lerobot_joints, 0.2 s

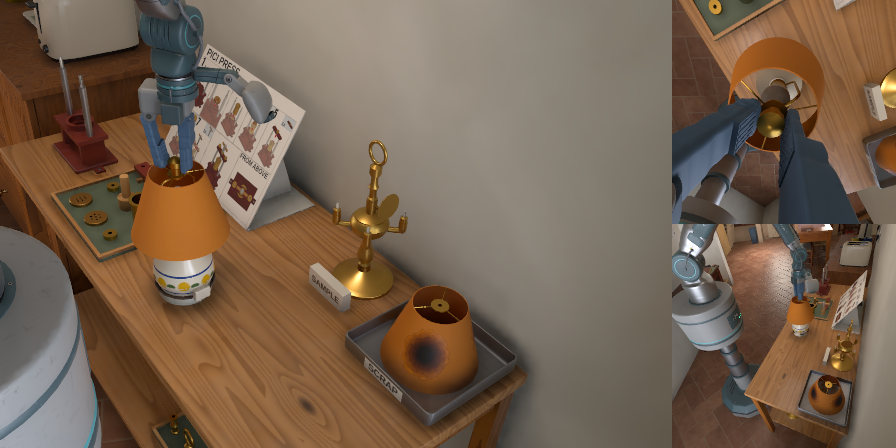R joints -18 42 109 0 29 164, 525 164 297, 0 1 -100, 56 -83 0, 25. Torso joints 414. Base. Camera -142 -660 948, 65 47 -59, 62 -78 7
{"j1.pos": -18.3, "j2.pos": 41.9, "j3.pos": 109.1, "j4.pos": 0.5, "j5.pos": 28.5, "j6.pos": 163.8, "grip.pos": 28, "t1.pos": 414.0, "forward.pos": 0.0, "left.pos": 0.0, "turn_left.pos": 0.0}

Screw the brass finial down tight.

{"j1.pos": -18.4, "j2.pos": 42.0, "j3.pos": 109.1, "j4.pos": 0.3, "j5.pos": 28.5, "j6.pos": 167.3, "grip.pos": 47, "t1.pos": 414.0, "forward.pos": 0.1, "left.pos": -0.1, "turn_left.pos": 0.0}
